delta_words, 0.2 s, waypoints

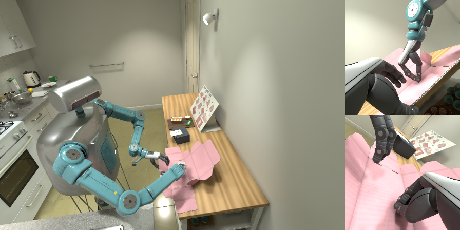R 3 896 735, 3 99 15, 35 -15 92, 0, tips 13 46 121, 21 48 124, 5 47 123. L -113 861 780, 55 81 -18, -82 57 7, 54, tips 16 -10 125, 21 -79 125, 4 -80 126. Base. Camera 911, -3 52 85, 100 6 0

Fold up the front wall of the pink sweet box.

R left 4 down 14 near 2 tipnear 1 tipleft 1 open 1t507533480i498477486m500490494 L right 15 up 15 away 7 tipnear 4 ccw 9 tipleft 2 close 15t499494499i500500500m500500500 B500500500
